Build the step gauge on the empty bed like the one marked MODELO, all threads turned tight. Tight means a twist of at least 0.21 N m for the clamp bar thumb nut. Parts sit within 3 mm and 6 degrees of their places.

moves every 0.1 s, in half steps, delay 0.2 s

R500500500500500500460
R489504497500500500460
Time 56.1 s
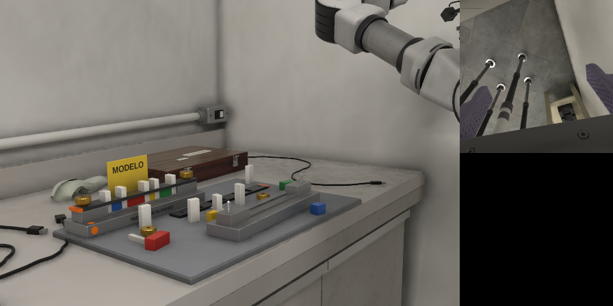C510 R631516542500600499572501570110e550481513

R470508490502502499460
R444516484502506499460
R417524475500510500460
R399530471500514500461e414528434
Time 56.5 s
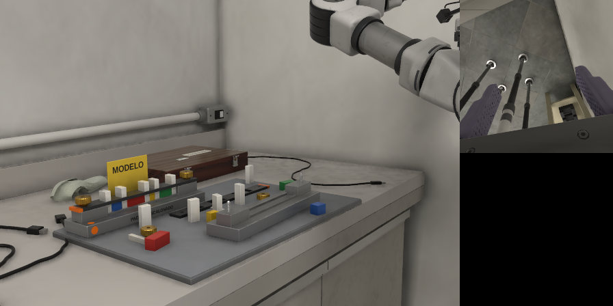C510 R625517540500600500573500568073e543484509

R390530466501522502500e412516412
R387532464501528502500e417506394
R387534464498532501500e423512389
R387534464498534501500e433512384
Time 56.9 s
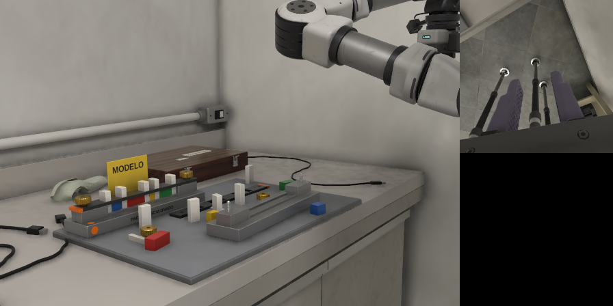C510 R601524533500600501583499556034e524489491

R387534464499536503500e445506375
R387532464499540503500e455512377
R385532465499542503500e464524381
R386534466498544501500e476516380
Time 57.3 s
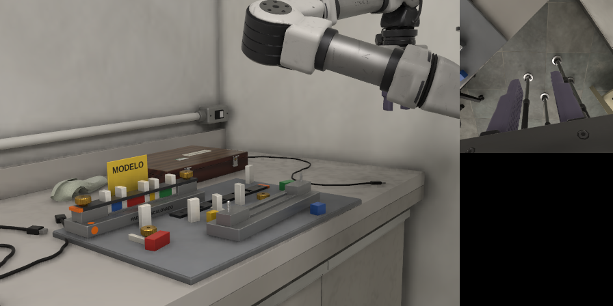C510 R576532524500600500595500531034e512492464

R386534466498546501500e486516386
R387532464501548502500e497512389
R387532464499550503500e500520399
R387532464499550503500e507516409
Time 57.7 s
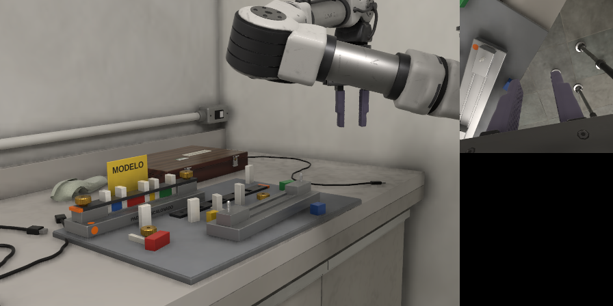C510 R551539517501600500600499497034e508496439

R386534466498550501500e507528422
R386534466499552503500e506544436
R386534466501554502500e507544444
R386536466500554500500e514512448
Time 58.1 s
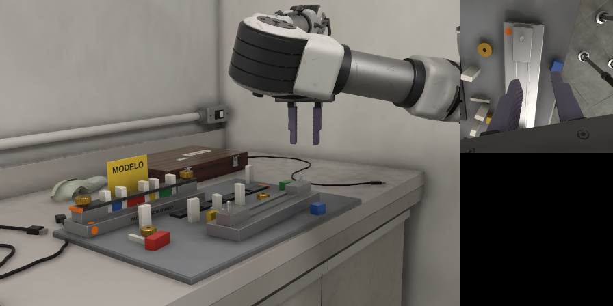C510 R527547508501600500592499460034e509503421

R388536465498556501500e512510458
R392534465499554503500e508522471
R399536471501550502500e505526479
R421532478501540502500
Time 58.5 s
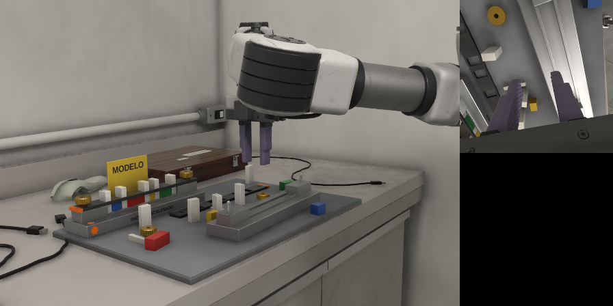C510 R502555500501600500569499427034e512508412

R448524486501528502500
R472514494499516503500
R490506498
R498500501
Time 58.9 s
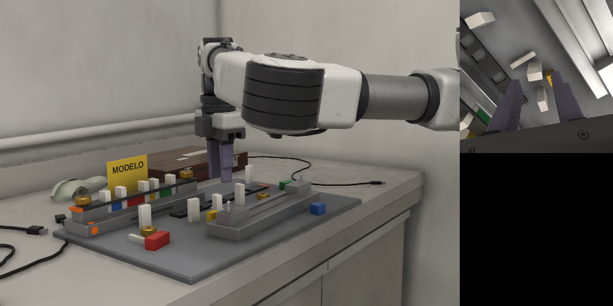C510 R490560496501600500551500414034e512512410

hold
hold
hold
R498514501500502500500
R498528501
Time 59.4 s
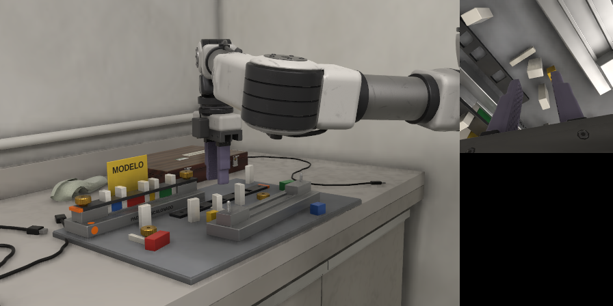C510 R489560497500600500550500414034e512512410

R498538501
R498542501
R500534500
R500522500
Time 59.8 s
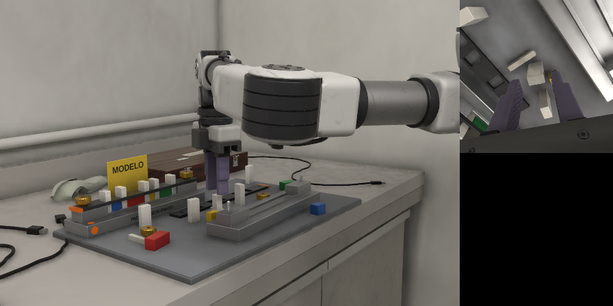C510 R489568497500600500550500413034e512516410

R500512500
hold
hold
R500500500500500500476
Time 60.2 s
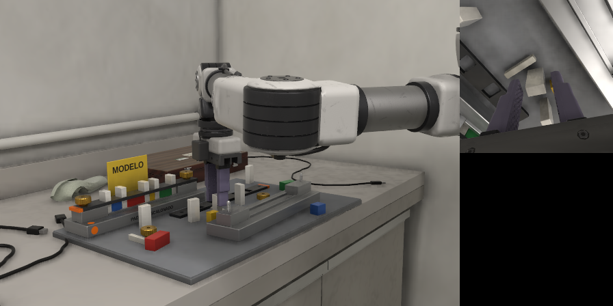C510 R489571497500600500550500413034e512518410

hold
hold
hold
hold
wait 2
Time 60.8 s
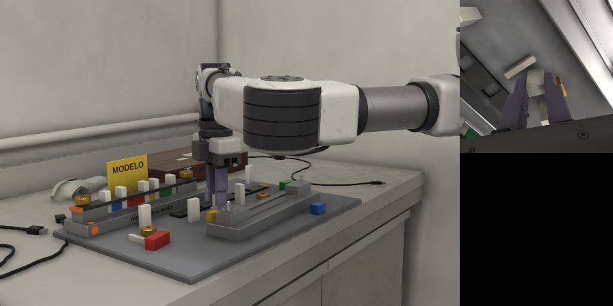C510 R489571497500600500550500413019e512518410

hold
R500480500
R504458495500498500500
R518444475500484500500e511466474
R533438451500468500500e524462450
R546440431502456499500e536464434
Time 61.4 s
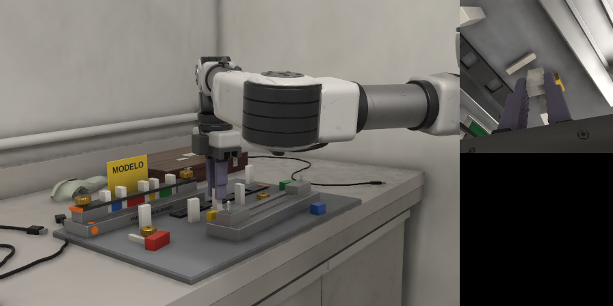C510 R490565496500600500551500414019e513514408

R553452423501452497500e545472425
R542472438499460498500e539482440
R528492459499474498500
R515500481499486498500
